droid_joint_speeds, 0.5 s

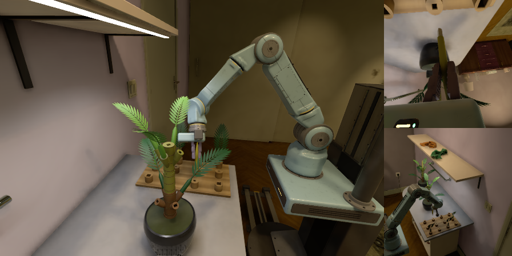R joints -4 33 4 107 26 60 -140, 525 166 950, -12 55 -83, -98 -20 1, 12. Torso joints 500. Base. Camera 470 763 1313, 13 -91 -38, -99 -15 3

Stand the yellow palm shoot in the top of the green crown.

[-0.36, -0.49, -0.13, 0.03, -0.05, -0.06, 0.89, 1.00, 0.000, 0.000, 0.000, 0.000]
